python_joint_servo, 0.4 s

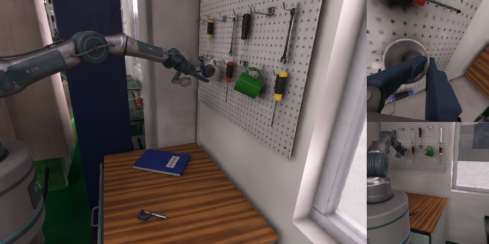R joints -13 64 40 -30 15 -46, 990 196 551, 88 8 -47, -48 16 -86, 6. Torso joints 521. Camera 305 -793 757, 45 82 -35, 88 -48 1
arm.servo_j([-0.235, 1.125, 0.697, -0.516, 0.271, -0.797])
arm.gripper.move(0.006)
torso.move(0.521)

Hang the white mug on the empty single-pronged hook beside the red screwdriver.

arm.servo_j([-0.234, 1.128, 0.691, -0.504, 0.274, -0.809])
arm.gripper.move(0.036)
